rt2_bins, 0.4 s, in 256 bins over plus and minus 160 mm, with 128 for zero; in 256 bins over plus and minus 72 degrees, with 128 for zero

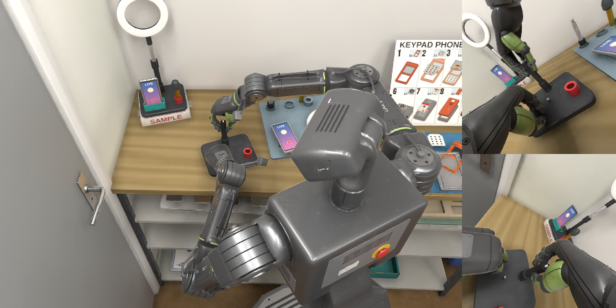R 562 30 106, 0 1 -100, 75 66 0, 13, tips 15 34 124, 24 61 125, 6 63 125, -10 40 66, -21 39 59. L 481 79 32, 29 -4 -95, -95 13 -30, 1, tips 15 -40 123, 24 -56 125, 6 -56 125, -10 -40 66, -22 -39 60. Base. Camera -313 385 1148, 57 -24 -78, -45 -89 -5

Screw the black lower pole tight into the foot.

0 129 129 129 127 128 52 255 129 135 126 127 125 126 128 125 127 128 128 126 129 129 126 128 128 128 128 128 128 200 128 128 128 128 128 128 128 128 128 128 128 128 128 128 128 128 128 128
